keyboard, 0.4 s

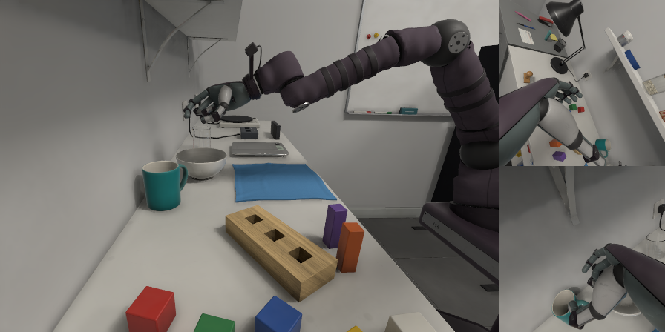R -127 103 593, -59 56 -59, -71 0 71, 38, tips 15 5 131, 15 80 131, 7 35 80, -9 32 70, -22 32 62. L 276 -87 228, -85 21 49, 38 -38 84, 114, tips 15 24 137, 21 -109 141, 4 -109 141, -13 -110 136, -28 -111 118. Camera 298, 1 35 94, 100 -3 0

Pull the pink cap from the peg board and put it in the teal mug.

esc
